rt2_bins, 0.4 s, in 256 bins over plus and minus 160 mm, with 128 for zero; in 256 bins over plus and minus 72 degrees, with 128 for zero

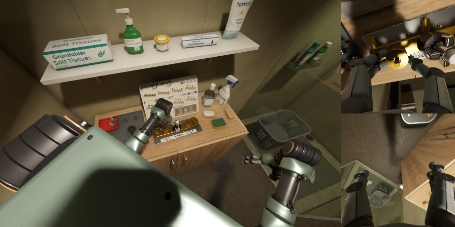R 461 -257 1013, 0 0 -100, 0 100 0, 126, tips 0 -75 146, 12 74 147, -12 74 147. L 446 286 923, 0 0 -100, 51 -86 0, 39, tips 0 28 145, 12 -29 146, -12 -29 146. Base. Head 32 54. Camera 116 39 1661, 50 31 -81, 53 -85 0

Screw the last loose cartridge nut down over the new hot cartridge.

0 128 128 128 128 128 128 0 128 128 128 128 128 128 128 128 128 128 128 125 128 128 128 205 128 128 128 128 128 128 128 128 128 128 128 128 128 128
